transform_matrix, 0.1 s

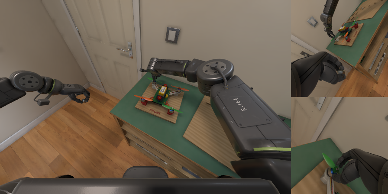R 697 -66 93, 2 -3 -100, 96 -29 2, 25, tips 12 20 105, 19 58 105, 6 58 105, -8 34 52, -18 33 47. L 434 316 172, 1 0 -100, -63 78 0, 10, tips 12 -29 105, 20 -50 105, 5 -52 105, -8 -36 47, -18 -35 43. Base. Head 0 50. Camera 131 2 563, 64 0 -77, 0 -100 0
right matrix: 0.291 0.957 0.017 0.697 0.956 -0.290 -0.030 -0.066 -0.024 0.025 -0.999 0.093; gripper: 0.025; thumb: 0.012 0.020 0.105; index: 0.019 0.058 0.105; middle: 0.006 0.058 0.105; ring: -0.008 0.034 0.052; little: -0.018 0.033 0.047
left matrix: -0.779 -0.628 0.006 0.434 -0.628 0.779 0.000 0.316 -0.005 -0.004 -1.000 0.172; gripper: 0.010; thumb: 0.012 -0.029 0.105; index: 0.020 -0.050 0.105; middle: 0.005 -0.052 0.105; ring: -0.008 -0.036 0.047; little: -0.018 -0.035 0.043
base: 0.000 0.000 0.000
head: 0.002 0.871

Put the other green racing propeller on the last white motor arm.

right matrix: 0.274 0.962 0.016 0.691 0.962 -0.274 -0.022 -0.072 -0.017 0.022 -1.000 0.128; thumb: 0.013 0.020 0.105; middle: 0.006 0.057 0.105; ring: -0.008 0.034 0.053; little: -0.018 0.034 0.047
left matrix: -0.779 -0.628 0.006 0.444 -0.628 0.779 0.002 0.285 -0.006 -0.002 -1.000 0.170; gripper: 0.000; thumb: 0.012 -0.037 0.102; index: 0.019 -0.046 0.104; middle: 0.005 -0.047 0.103
